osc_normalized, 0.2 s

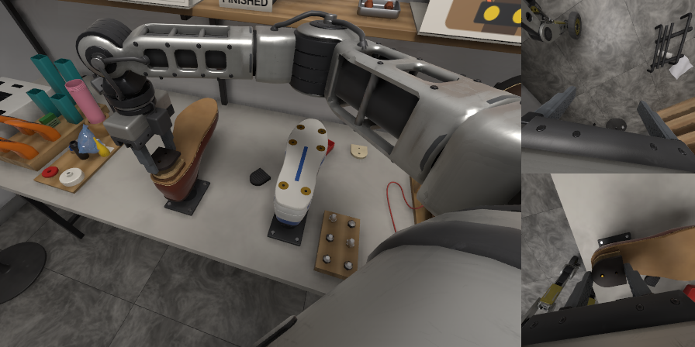R 495 -41 958, -1 0 -100, 65 -76 0, 56. L 199 538 918, 0 0 -100, 0 100 0, 110. Base. Head -32 50. Camera 105 -40 1305, 54 -33 -77, -52 -85 0

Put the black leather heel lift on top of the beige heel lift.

[-0.001, 0.000, -0.042, 0.000, 0.000, 0.000, 0.17, 0.000, 0.000, 0.000, 0.000, 0.000, 0.000, -1.00, 0.000, 0.000, 0.000, 0.000, 0.000]
